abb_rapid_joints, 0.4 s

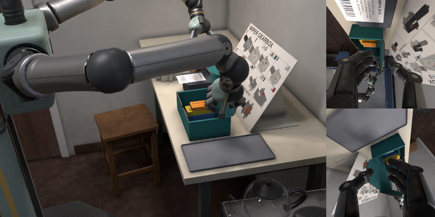R joints 121 55 -125 81 -51 45 -22, 632 -310 986, 16 59 -79, -88 44 15, 33, tips 0 -26 145, 23 25 147, 0 25 147, -23 25 147. L joints 108 17 -125 47 -34 68 -33, 722 69 1008, -6 -69 -72, 99 -12 3, 34, tips 0 26 145, 23 -25 147, 0 -25 147, -23 -25 147. Torso joints 645. Base. Camera 199 -1228 1579, 21 83 -51, 96 -28 -6
T_ROB_R: MoveAbsJ [120.5,55.0,-125.4,80.6,-51.5,45.4,-21.6], vmax, fine, tool0;
T_ROB_R: g_MoveTo 33.5;
T_ROB_R: Set_thumb [0.0,-26.1,144.8];
T_ROB_R: Set_index [23.0,25.3,146.8];
T_ROB_R: Set_middle [0.0,25.0,146.9];
T_ROB_R: Set_ring [-23.0,25.3,146.5];
T_ROB_L: MoveAbsJ [107.9,16.7,-125.3,46.6,-34.4,68.2,-32.8], vmax, fine, tool0;
T_ROB_L: g_MoveTo 33.8;
T_ROB_L: Set_thumb [0.0,26.4,144.7];
T_ROB_L: Set_index [23.0,-25.1,146.6];
T_ROB_L: Set_middle [0.0,-25.1,146.6];
T_ROB_L: Set_ring [-23.0,-25.0,146.6];
Set_torso [645.3];
Set_base [0.0,0.0,0.0];

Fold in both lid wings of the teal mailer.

T_ROB_R: MoveAbsJ [117.6,45.9,-131.2,63.4,-44.4,61.8,-43.4], vmax, fine, tool0;
T_ROB_R: g_MoveTo 34.0;
T_ROB_R: Set_thumb [0.0,-26.5,144.9];
T_ROB_R: Set_index [23.0,26.1,147.0];
T_ROB_R: Set_middle [0.0,24.7,146.8];
T_ROB_R: Set_ring [-23.0,25.6,146.7];
T_ROB_L: MoveAbsJ [108.5,16.8,-125.6,47.6,-34.4,67.0,-33.5], vmax, fine, tool0;
T_ROB_L: g_MoveTo 34.3;
T_ROB_L: Set_thumb [0.0,26.6,144.7];
T_ROB_L: Set_index [23.0,-25.9,146.9];
T_ROB_L: Set_middle [0.0,-25.2,146.1];
T_ROB_L: Set_ring [-23.0,-25.6,146.7];
Set_base [-0.1,0.0,0.0];
